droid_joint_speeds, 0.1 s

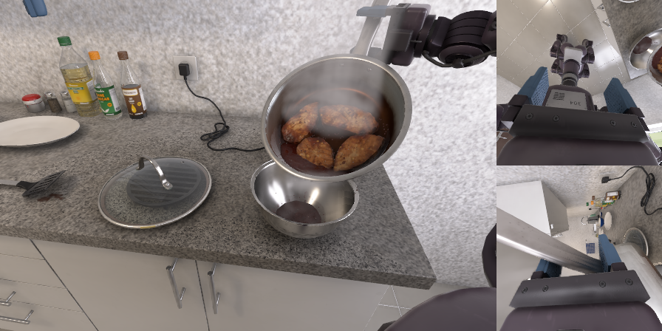R joints 70 132 -82 111 -119 -32 -48, 519 -584 1257, 95 30 -1, 1 -8 -100, 60. L joints 131 49 -72 103 -53 97 -93, 460 -10 1333, 0 0 -100, 0 -100 0, 94. Torso joints 216. Camera 191 -54 1342, 65 -49 -58, -60 -80 0

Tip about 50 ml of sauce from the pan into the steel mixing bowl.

[0.01, 0.03, 0.02, 0.04, -0.01, 0.03, -0.06, 0.44, 0.00, 0.00, 0.00, 0.00, 0.00, 0.00, 0.00, 0.00, 0.000]
